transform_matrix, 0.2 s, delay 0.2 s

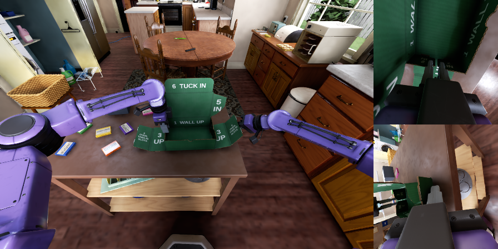R 617 -213 842, 46 61 -65, 5 -75 -66, 0. L 565 114 873, 4 -9 -99, -100 -7 -3, 16. Base. Head 2 46. Camera 126 1 1350, 70 2 -71, 3 -100 0
right matrix: 0.887 0.054 0.458 0.617 -0.267 -0.750 0.605 -0.213 0.376 -0.659 -0.651 0.842; gripper: 0.000
left matrix: 0.070 -0.997 0.036 0.565 -0.993 -0.073 -0.093 0.114 0.096 -0.029 -0.995 0.873; gripper: 0.016
base: 0.000 0.000 0.000
head: 0.031 0.799

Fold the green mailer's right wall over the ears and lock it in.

right matrix: 0.889 0.049 0.454 0.618 -0.298 -0.692 0.657 -0.188 0.347 -0.720 -0.601 0.867; gripper: 0.050
left matrix: 0.070 -0.998 0.008 0.565 -0.993 -0.071 -0.089 0.114 0.090 -0.002 -0.996 0.852; gripper: 0.018
